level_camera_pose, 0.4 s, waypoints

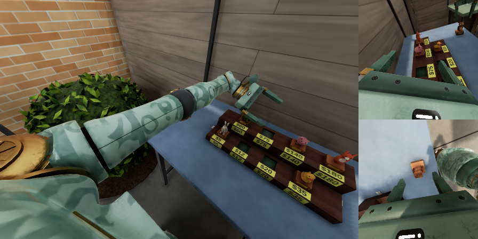R 439 386 -99, -1 100 0, -78 -1 -62, 72. L 360 303 368, 74 31 -59, -66 47 -58, 110. Base. Camera 1280, 0 68 73, 100 0 0
R610596225499600500422499438072 L590576342574531441434547442110 B500500500

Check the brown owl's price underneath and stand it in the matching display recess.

R610611225
